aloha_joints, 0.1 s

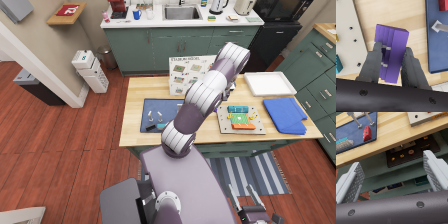R joints 32 52 23 140 -86 -63 154, 251 -89 193, 29 87 -39, 90 -38 -19, 94. L joints 27 45 14 85 4 46 16, 421 358 168, -14 -12 -98, -72 70 2, 32. Torso joints 830. Base. Head 67 60. Camera -48 45 854, 20 47 -86, 92 -38 0
[0.475, 0.787, 0.251, 1.485, 0.062, 0.808, 0.278, 0.34, 0.554, 0.906, 0.400, 2.448, -1.508, -1.099, 2.681, 1.00, 0.830, 0.000, 0.000, 0.000, 1.177, 1.045]

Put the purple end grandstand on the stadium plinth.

[0.385, 0.851, 0.220, 1.396, 0.132, 0.841, 0.510, 0.24, 0.554, 0.906, 0.400, 2.448, -1.509, -1.099, 2.681, 1.00, 0.830, 0.000, 0.000, 0.000, 1.175, 1.046]
